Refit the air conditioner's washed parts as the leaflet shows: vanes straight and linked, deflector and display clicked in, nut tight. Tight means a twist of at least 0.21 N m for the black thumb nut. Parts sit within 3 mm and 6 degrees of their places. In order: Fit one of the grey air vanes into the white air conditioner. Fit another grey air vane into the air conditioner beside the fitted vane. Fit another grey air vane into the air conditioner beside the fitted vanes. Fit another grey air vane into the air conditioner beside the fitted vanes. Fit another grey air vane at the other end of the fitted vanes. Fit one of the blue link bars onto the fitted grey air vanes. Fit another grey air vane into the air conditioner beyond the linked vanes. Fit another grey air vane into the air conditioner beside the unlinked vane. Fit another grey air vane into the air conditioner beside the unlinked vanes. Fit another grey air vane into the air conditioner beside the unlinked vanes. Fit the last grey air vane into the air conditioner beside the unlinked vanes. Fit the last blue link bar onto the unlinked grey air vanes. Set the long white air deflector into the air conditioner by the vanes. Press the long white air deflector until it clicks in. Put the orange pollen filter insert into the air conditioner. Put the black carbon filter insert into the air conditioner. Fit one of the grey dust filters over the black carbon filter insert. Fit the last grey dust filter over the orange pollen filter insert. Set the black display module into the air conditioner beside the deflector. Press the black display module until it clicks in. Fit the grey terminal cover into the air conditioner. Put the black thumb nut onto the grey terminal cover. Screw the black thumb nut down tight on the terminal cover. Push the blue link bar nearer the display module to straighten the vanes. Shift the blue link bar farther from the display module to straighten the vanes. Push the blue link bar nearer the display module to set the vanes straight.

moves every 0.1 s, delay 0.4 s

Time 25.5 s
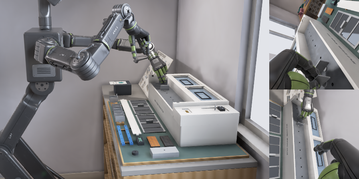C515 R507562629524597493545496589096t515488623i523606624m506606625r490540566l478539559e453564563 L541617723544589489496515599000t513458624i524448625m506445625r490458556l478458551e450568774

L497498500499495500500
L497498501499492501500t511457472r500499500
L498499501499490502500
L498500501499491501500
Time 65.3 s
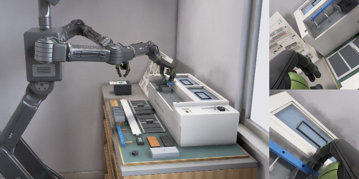C515 R547615720506600499598494518009t515535624i524559625m506558625r490543556l478542551e475567652 L482616757500600500401500485011t515466624i523440625m506440625r490460566l479460559e405548807

R499500499
R499501498502500500500
R498501497504500500500
hold
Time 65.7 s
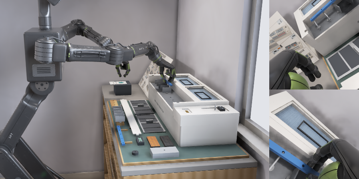C515 R547615720506600499598494518009t515535624i524559625m506558625r490543556l478542551e474567652 L482616757500600500401500485011t515466624i523440625m506440625r490460566l479460559e405548807

hold
hold
hold
hold
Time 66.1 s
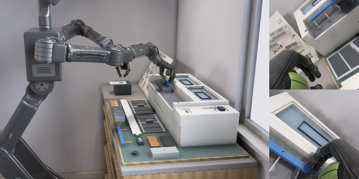C515 R547616720506600502598494517009t515535624i524559625m506558625r490543556l478542551e475568651 L482616757500600500401500485011t515466624i523440625m506440625r490460566l479460559e405548807

hold
hold
hold
hold
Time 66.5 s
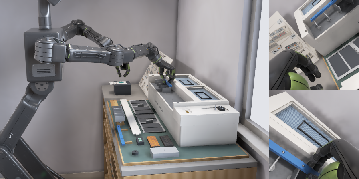C515 R547616720506600502598494517009t515535624i524559625m506558625r490543556l478542551e475569650 L482616757500600500401500485011t515466624i523440625m506440625r490460566l479460559e405548807

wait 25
Rt502520492i499491497
hold
hold
hold
hold
R499501499t501512496i499495498m500494497
R500502499t500502500i500499500m500499500
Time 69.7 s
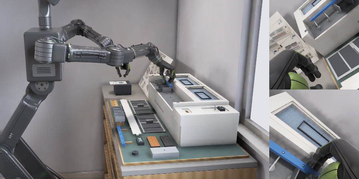C515 R547616720506600502598494517009t515535624i524559625m506558625r490543556l478542551e475569650 L482616757500600500401500485011t515466624i523440625m506440625r490460566l479460559e405548807

R499502499t500498500i500502500m500502500
R499501499501501500500t500497499i500504500m500505500
Rt500498499
R500499498500500500500
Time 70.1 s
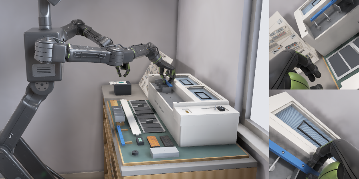C515 R547616720506600502598494517009t515535624i525559625m506558625r490543556l478542551e475569650 L482616757500600500401500485011t515466624i523440625m506440625r490460566l479460559e405548807

R498490497m500505502
R495482496500499500500t500500501i499500500m500504502r500497510l501497508
R483484494499493500500t501507499i498496499m500497499r500498509e508492479
R472493491497487499500t501515496i498492498m500492497r500499504l501499503
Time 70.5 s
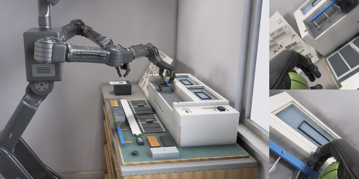C515 R546617720506600503598493516015t515531624i525562625m506558624r490543556l478542551e475569651 L482616757500600500401500485011t515466624i523440625m506440625r490460566l479460559e405548807

R467499489496484499500t500502500i500499500m500499500r500500503l500500502
R467504489495482499500t500505498i500498499m500498499r501500500l500501500
R469506490495482498500t499493503i501503502m500504502r500500502l500500502
R469507491496482498500i500502501r500500501
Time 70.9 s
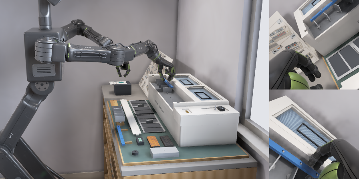C515 R544612719506600502598493521015t515532624i524562625m506562625r490540563l479539558e477567645 L482617757500600500401500485011t515466624i523440625m506440625r490460566l479460559e405548807

R469508491496482498500e501502476
R469509490496482498500i500501500
R470508491496482497500t500499500
R470509491496482497500
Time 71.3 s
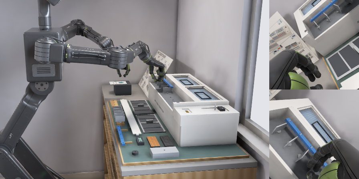C515 R530613715510599498589492545005t516539622i523559624m506558624r490540565l479539559e479569630 L482616757500600500401501485011t515466624i523440625m506440625r490460566l479460559e405548807

R470509491497482497500
R470510490497482497500
R470511490498482497500
R470511490498482496500e496503481
